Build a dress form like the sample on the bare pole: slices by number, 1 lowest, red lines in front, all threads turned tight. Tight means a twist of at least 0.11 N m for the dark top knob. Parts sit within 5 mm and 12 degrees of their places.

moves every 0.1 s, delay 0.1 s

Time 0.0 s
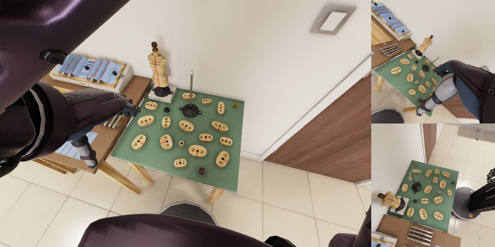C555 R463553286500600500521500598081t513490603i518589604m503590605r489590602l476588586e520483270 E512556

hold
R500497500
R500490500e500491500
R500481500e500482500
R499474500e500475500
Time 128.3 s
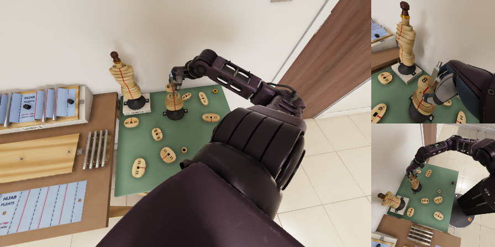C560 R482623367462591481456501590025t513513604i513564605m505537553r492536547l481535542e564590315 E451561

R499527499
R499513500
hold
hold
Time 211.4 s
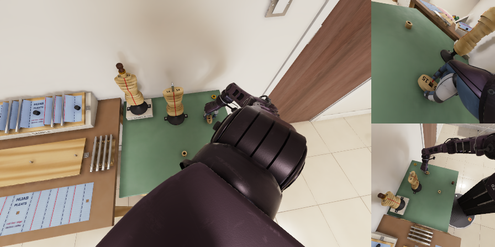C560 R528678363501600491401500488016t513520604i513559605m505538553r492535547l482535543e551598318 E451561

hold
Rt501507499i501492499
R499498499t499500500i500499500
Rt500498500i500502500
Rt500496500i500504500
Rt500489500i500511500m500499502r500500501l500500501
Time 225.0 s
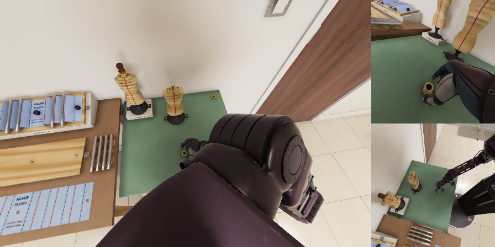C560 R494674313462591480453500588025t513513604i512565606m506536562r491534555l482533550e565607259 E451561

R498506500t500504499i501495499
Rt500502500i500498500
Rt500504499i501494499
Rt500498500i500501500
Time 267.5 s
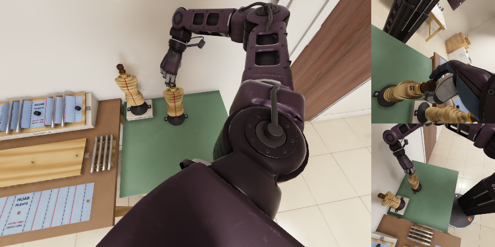C560 R482609366483598505470500405034t513516604i520562605m506563605r492534556l482533550e540549344 E451561

hold
hold
hold
R500500499500502499500t500510500i500490500m500490500
R500499499500503499500t500504500i500498500m500499500
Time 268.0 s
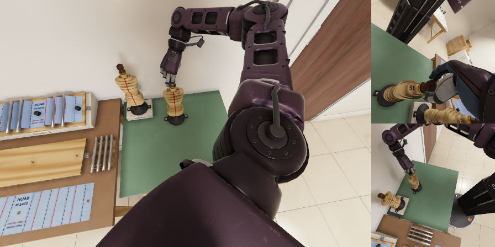C560 R482609366483598505470500404031t513518604i520561605m506561605r492534556l482533550e540548345 E451561

R500499499500504499500t500503500i500496500m500497500
R500499499500505500500i500499500m500499500
R500500498500505500500t500507498i500495499m499495499r500500499
R499500498500507499500t501512497i499493498m499493498r500500497l500500498
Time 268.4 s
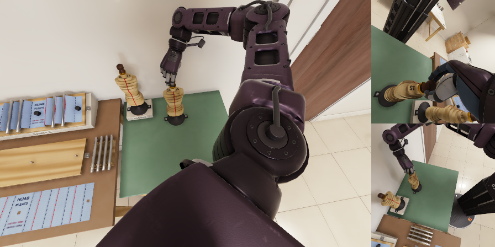C560 R482609366484599506465500406023t513521604i520557605m506558605r492534555l482533550e541549344 E451561

R499500498499516498500t501514496i499492498m499493498l501500498
R498499499499528497500m500494498
R498499499497543496500m500494498r500500498l501500498
R498499499496553496500t501508498i499496499m500496499r500500498
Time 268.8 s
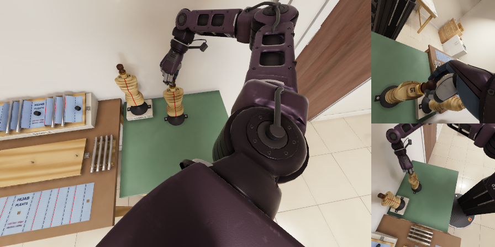C560 R482609366490599508436500423021t513523604i520555605m505557605r492534553l483533548e547549342 E451561

R498499500495558496500r500500498l500500498
R498499500494559497500t501509498i499495499r500500498l500500498
R498500501494556499500t501510497i499494498m500494498r500500498
R498499501494552500500t501512497i499493498r500500498l500500498
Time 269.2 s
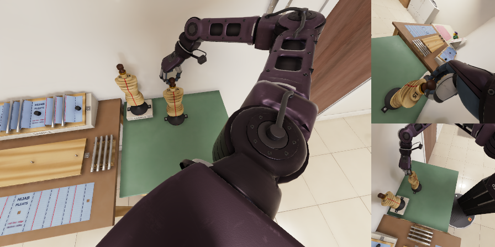C560 R481609366499600505402501478021t513523604i520556605m505557605r492534550l483533545e556549338 E451561

R499499501494548501500t501513497i499492498m500493498r500501498l500501498
R499499501494546501500m500494498
R499500501495546502500
R499500501496546503500r499501499l500501499
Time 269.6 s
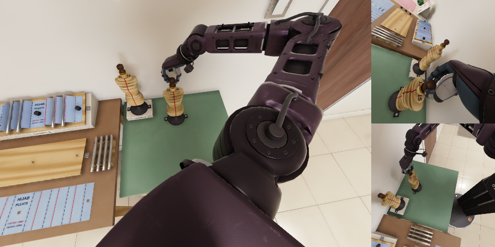C560 R481609366499600497411501546020t513523604i520555605m505556605r492534548l482534543e563549333 E451561

R500500501496549504500
R500500501496551505500
R501500501497555506500
R501499501498556506500r500501499l500501500
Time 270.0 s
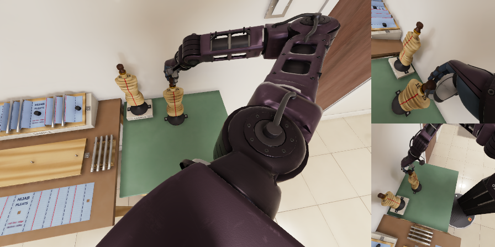C560 R481609366492600495450500586020t513523604i520555605m505556605r491535547l482535543e562549334 E451561

R501499501499550506500
R500499501500539505500
R500500501500524503500
hold
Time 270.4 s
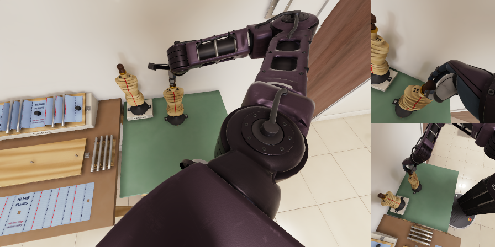C560 R481609367483598502510500600020t512521604i520554605m505555604r491536547l482535543e553550339 E451561

hold
hold
R500499501500498500500t501511497i499496499m500497499
R500499501500495499500t500504500i500499500m500499500
R500500501500485498500t500499500i500501500m500501500
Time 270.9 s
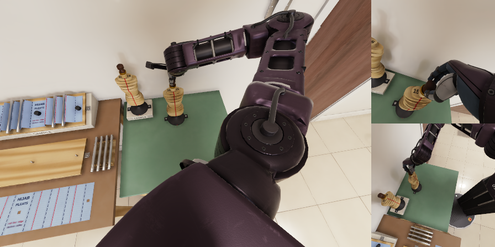C560 R481609367483598502512500599021t512521604i520554605m505555604r491536547l482535543e553551340 E451561

R499500501500473497500t500497500i500503500m500503500
R499500500500459495500t500496499i500506500m500506500
R499500499501450494500t500496499i500507500r500499504l500499503
R499500498502446495500m500504501r500499503l500499502
